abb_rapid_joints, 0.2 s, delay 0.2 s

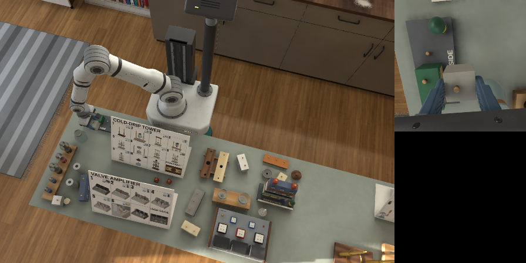R joints 68 39 117 3 27 20, 231 -416 868, 0 7 -100, 100 -1 0, 43. Torso joints 562. Base. Camera 824 285 2474, -39 -7 -92, -24 97 3
MoveAbsJ [68.3,39.4,117.4,2.8,26.7,19.6], vmax, fine, tool0;
g_MoveTo 43.0;
Set_torso [561.6];
Set_base [0.0,0.0,0.0];

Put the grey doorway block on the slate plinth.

MoveAbsJ [68.5,38.2,120.5,3.0,25.0,19.3], vmax, fine, tool0;
g_MoveTo 33.4;
Set_base [-0.1,0.0,0.0];
